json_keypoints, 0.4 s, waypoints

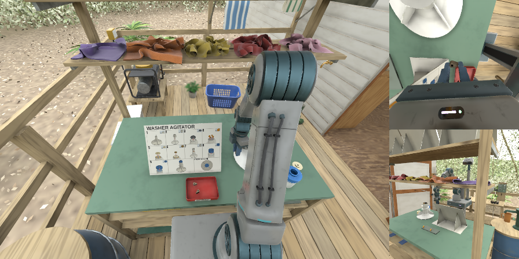R 446 -96 198, -13 -2 -99, -97 -18 13, 21. Base. Camera 4 145 824, 70 -4 -71, -6 -100 0
{"arm": {"points": [462.1, -93.9, 317.0, 466.0, -92.1, 195.4, 426.4, -99.4, 200.7]}, "base": [0.0, 0.0, 0.000]}

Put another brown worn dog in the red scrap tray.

{"arm": {"points": [410.4, 29.3, 232.1, 388.8, 27.1, 113.6, 372.8, 16.1, 118.4]}}
